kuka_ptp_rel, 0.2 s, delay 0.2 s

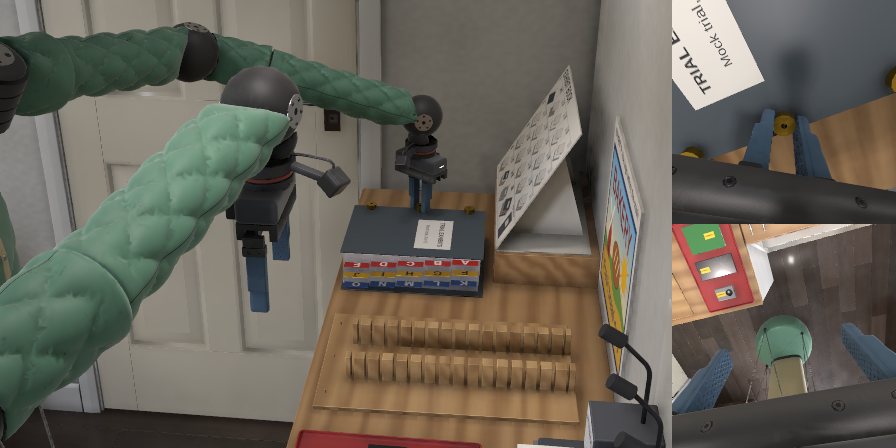R joints 97 48 -82 122 -79 98 -104, 625 -146 488, 0 0 -100, 0 -100 0, 110. L joints 61 71 -79 62 89 -71 -136, 728 864 94, 0 0 -100, -80 59 0, 20. Torso joints 818. Base. Camera 869 -1155 1081, -14 88 -46, 99 15 -2

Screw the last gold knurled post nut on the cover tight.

R: PTP_REL {A1 0.01, A2 -0.02, A3 0.00, A4 0.03, A5 0.00, A6 0.01, A7 0.05}
L: PTP_REL {A1 -0.68, A2 -0.06, A3 1.05, A4 -0.03, A5 -0.35, A6 -0.26, A7 21.12}
L: GRIP(32.4)
